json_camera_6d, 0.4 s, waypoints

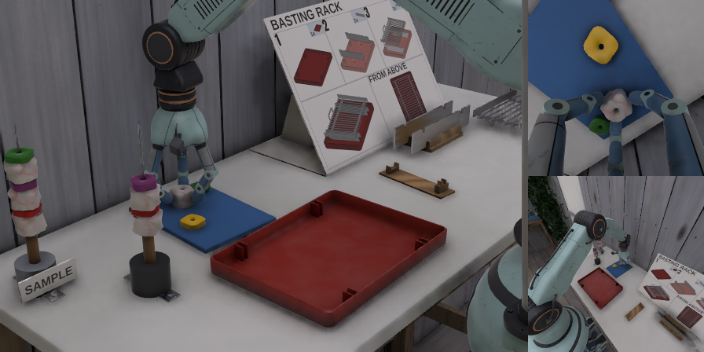R -135 24 1362, 1 91 41, -89 -17 41, 39, tips 0 -27 146, 25 14 146, -24 13 147. Base. Camera 618, -1 -91 -41
{"arm": {"position": [-0.135, 0.024, 1.362], "rotation": [-0.447, 0.370, -0.814, -0.895, -0.173, 0.412], "gripper": 0.039, "thumb": [0.000, -0.027, 0.146], "index": [0.025, 0.014, 0.146], "middle": [-0.024, 0.013, 0.147]}, "base": [0.000, 0.000, 0.000]}

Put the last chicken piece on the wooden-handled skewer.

{"arm": {"position": [-0.135, 0.024, 1.362], "rotation": [-0.447, 0.370, -0.814, -0.895, -0.173, 0.412], "gripper": 0.022, "thumb": [0.000, -0.025, 0.145], "index": [0.019, 0.011, 0.144], "middle": [-0.018, 0.010, 0.144]}, "base": [0.000, 0.000, 0.000]}
